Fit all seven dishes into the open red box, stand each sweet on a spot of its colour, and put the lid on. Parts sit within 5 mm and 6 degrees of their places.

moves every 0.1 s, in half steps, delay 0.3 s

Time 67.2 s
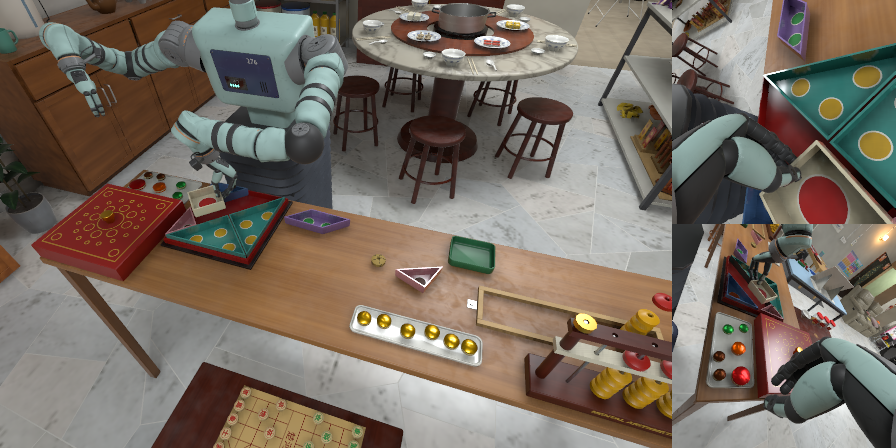C544 R326625500500600501554501416012t513527604i518552605m503552605e322621577 L420661446466592482418462458000t512467604i517455605m504454605e484609427

L504500501
L504506501
L504512503500498502500
L504518503
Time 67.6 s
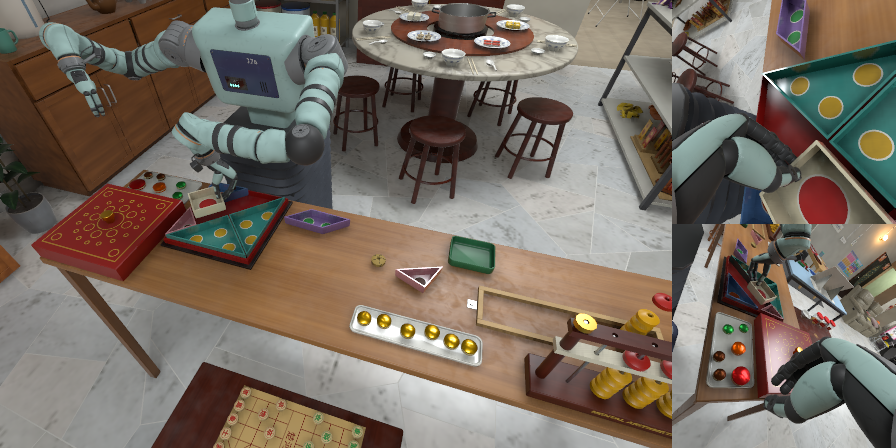C544 R326625500500600501554500416012t513527604i518552605m503552605e322621577 L420662446466592482418461458000t512467604i517455605m504454605e484610428

L504522501
L502522500
L500522500
L500522500
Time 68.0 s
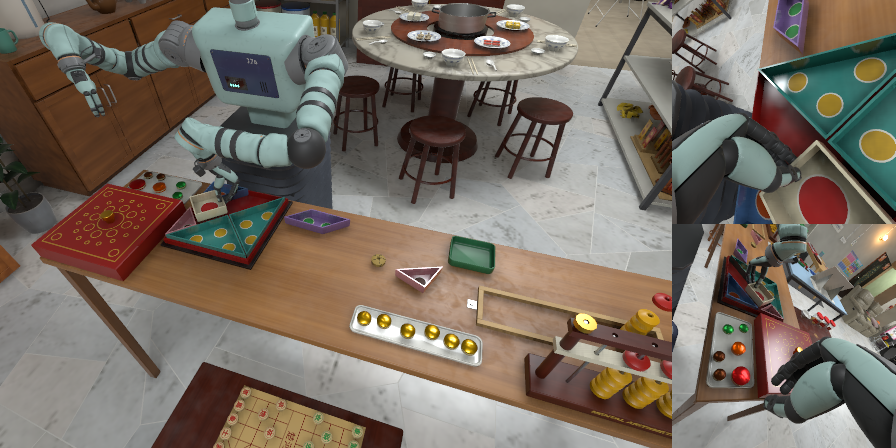C544 R326625500500600501554500416012t513527604i518552605m503552605e322621577 L421666446465592482418461457000t512467604i517455605m504454605e484613428

L500516500
L500510500
hold
L502498500
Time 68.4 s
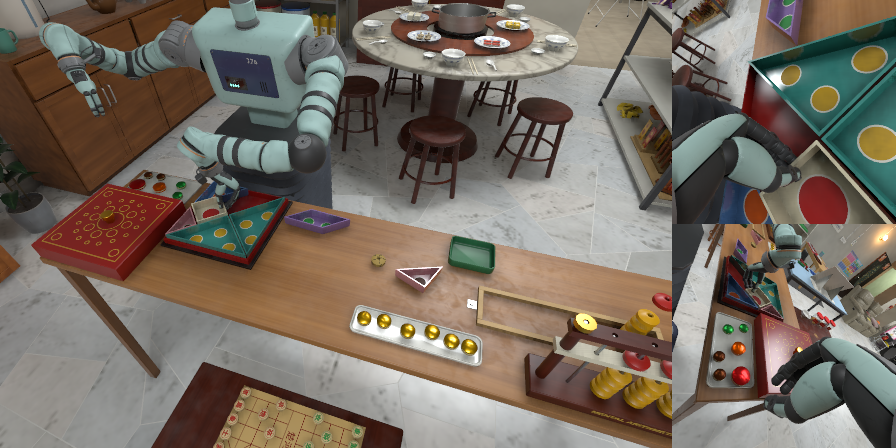C544 R326625500500600501554500416012t513527604i518552605m503552605e322621577 L420672445466592482418461457000t512467604i517455605m504454605e485617430

hold
hold
L502496500498498500500
L502496500498496500500
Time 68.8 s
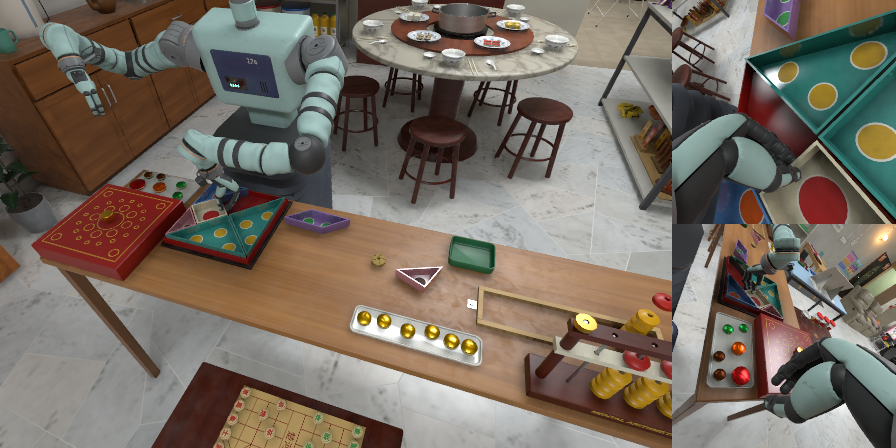C544 R326625500500600501554500416012t513527604i518552605m503552605e322621577 L420673445465592482418461457000t512467604i517455605m504454605e484619430

hold
Lt501493498i500505498m500502499
Lt500498500i500502500m500501500
Lt500501500i500499500m500499500
